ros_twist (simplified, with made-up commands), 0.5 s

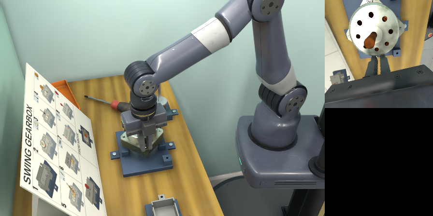R 475 183 84, 0 -1 -100, -93 -38 1, 10. Base. Camera 417 885 791, 1 -77 -63, -100 0 -1

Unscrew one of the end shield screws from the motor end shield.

twist: {linear: {x: 0.004, y: 0.001, z: 0.000}, angular: {x: 0.00, y: 0.00, z: -0.74}}
gripper: {position: 0.005}
cmd_vel: {linear: {x: 0.000, y: 0.000}, angular: {z: 0.000}}
